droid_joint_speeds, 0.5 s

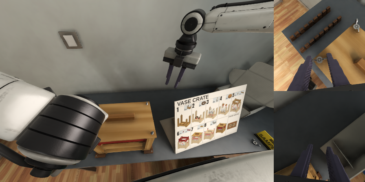R joints 127 47 -124 100 112 -82 88, 463 -269 264, 1 -1 -100, -70 -71 0, 34. L joints 131 13 -109 139 -75 84 -17, 290 141 247, 32 35 -88, 75 -67 0, 38. Torso joints 391. Base. Head -12 46. Camera 149 -17 581, 68 -15 -72, -21 -98 0

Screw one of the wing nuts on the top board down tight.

[-0.25, 0.37, 0.04, -0.16, -0.41, -0.04, -0.03, 0.74, -0.03, 0.23, 0.02, 0.00, 0.03, -0.04, -0.18, 0.62, -0.001, 0.000, 0.000, 0.000, 0.00, 0.00]
